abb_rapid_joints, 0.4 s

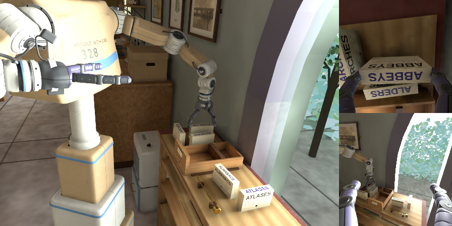R joints -34 42 66 142 -53 34 165, 290 -297 521, 62 78 -7, 78 -62 2, 126, tips 0 -74 146, 0 74 147. L joints 75 26 -117 47 -56 11 -35, 461 363 105, 0 0 -100, 89 46 0, 119, tips 0 68 147, 0 -68 147. Torso joints 742. Base. Camera 556 -798 667, -21 89 -40, 97 25 5
T_ROB_R: MoveAbsJ [-34.0,42.4,66.4,141.6,-52.8,34.1,165.1], vmax, fine, tool0;
T_ROB_R: g_MoveTo 126.1;
T_ROB_R: Set_thumb [0.0,-74.4,146.1];
T_ROB_R: Set_index [0.0,73.6,146.7];
T_ROB_L: MoveAbsJ [75.2,25.8,-116.8,46.7,-55.8,11.5,-35.2], vmax, fine, tool0;
T_ROB_L: g_MoveTo 118.8;
T_ROB_L: Set_thumb [0.0,67.9,146.7];
T_ROB_L: Set_index [0.0,-67.5,147.1];
Set_torso [742.3];
Set_base [0.0,0.0,0.0];

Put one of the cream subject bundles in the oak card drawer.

T_ROB_L: MoveAbsJ [83.8,30.5,-107.4,65.0,-69.2,3.7,-11.5], vmax, fine, tool0;
T_ROB_L: g_MoveTo 104.3;
T_ROB_L: Set_thumb [0.0,42.7,150.4];
T_ROB_L: Set_index [0.0,-27.0,149.6];
